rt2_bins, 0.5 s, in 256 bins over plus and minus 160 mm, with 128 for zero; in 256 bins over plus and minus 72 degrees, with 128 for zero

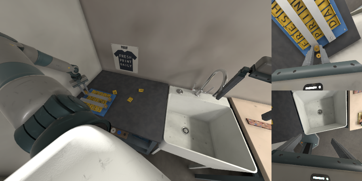R 504 -138 416, 0 0 -100, 0 -100 0, 128. L 256 778 47, 0 0 -100, -99 11 0, 23. Base. Head 39 48. Camera 116 52 704, 52 42 -75, 63 -78 0

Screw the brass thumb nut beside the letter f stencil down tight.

0 128 128 128 128 128 128 0 128 128 128 128 128 128 180 128 128 128 128 128
